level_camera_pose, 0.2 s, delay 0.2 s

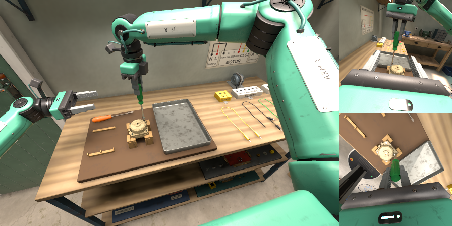R -121 306 462, 0 100 0, 24 0 97, 21. L -291 324 421, 97 -2 26, 26 0 -97, 75. Base. Camera 582, 0 68 73, 100 0 0
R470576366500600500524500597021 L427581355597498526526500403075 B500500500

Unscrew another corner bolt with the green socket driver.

R470576366499600500592501540000
